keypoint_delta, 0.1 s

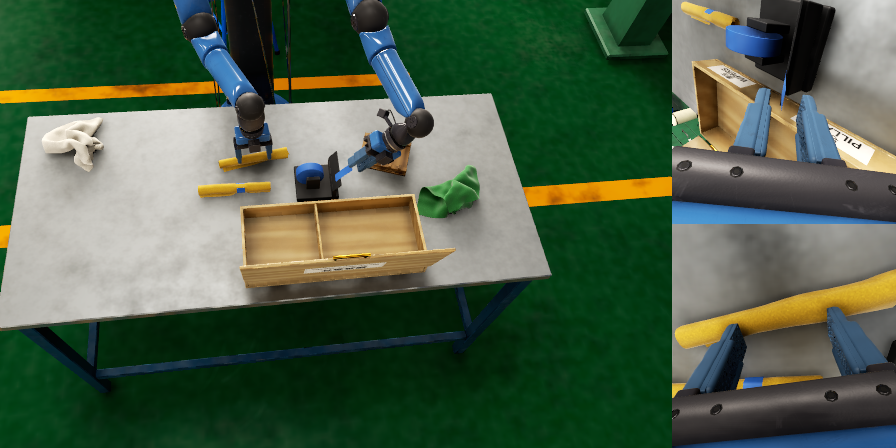R -139 1418 998, 0 100 0, 97 0 23, 78. L 158 1315 913, -64 76 -7, 76 65 9, 27. Base. Camera 2312, 7 88 48, 100 -8 0

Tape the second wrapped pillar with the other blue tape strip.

R499502500502501500502500500 L492510499500500499500500499 B500500500
